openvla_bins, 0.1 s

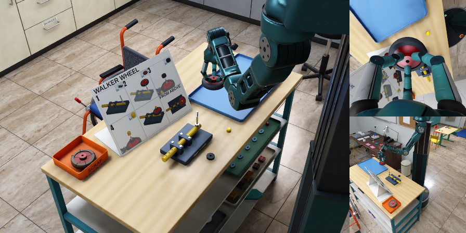R 163 -161 1695, 3 75 67, -6 67 -74, 22, tips 0 -18 151, 16 9 151, -18 10 152. Base. Camera 1201, -2 -76 -64

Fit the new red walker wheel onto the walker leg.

118 141 121 129 127 127 12 128 128 128 128 128 128 128 128 128 128 128 128
